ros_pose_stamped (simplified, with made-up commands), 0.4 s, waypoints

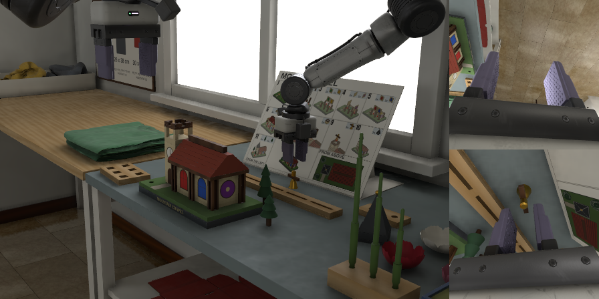R 428 -265 84, 0 0 -100, -24 -97 0, 26. L 260 290 358, 0 0 -100, 2 100 0, 62. Base. Camera -524 707 459, 76 -60 -26, -62 -79 1
right_pose: {position: {x: 0.4276, y: -0.2646, z: 0.0836}, orientation: {x: -0.993, y: 0.119, z: 0.001, w: 0.000}}
right_gripper: {position: 0.0261}
left_pose: {position: {x: 0.2599, y: 0.2905, z: 0.3580}, orientation: {x: -0.009, y: -1.000, z: -0.002, w: 0.000}}
left_gripper: {position: 0.0617}
base: {forward: 0.0000, left: 0.0000, turn_left: 0.000}

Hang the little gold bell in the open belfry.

right_pose: {position: {x: 0.4257, y: -0.2635, z: 0.0452}, orientation: {x: -0.992, y: 0.122, z: -0.001, w: -0.001}}
left_pose: {position: {x: 0.2600, y: 0.2907, z: 0.3578}, orientation: {x: -0.009, y: -1.000, z: -0.002, w: 0.000}}
base: {forward: 0.0001, left: 0.0000, turn_left: 0.000}
